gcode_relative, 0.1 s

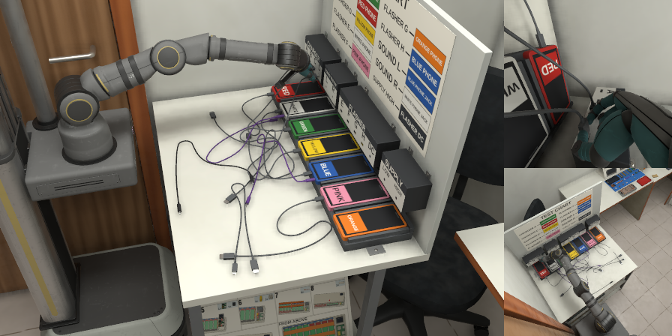R 738 94 925, 65 2 -76, 5 100 7, 5, tips 15 26 91, 16 50 91, 6 38 52. Base. Camera 253 -1234 1760, 16 74 -65, 97 -22 -1

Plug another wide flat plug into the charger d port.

G91 G1 X0.5 Y-0.4 Z-0.7 A-1.8 B0.0 C0.0 S0.0
M100 (thumb) -0.1 1.7 -0.8
M100 (index) 0.0 -1.6 -0.4
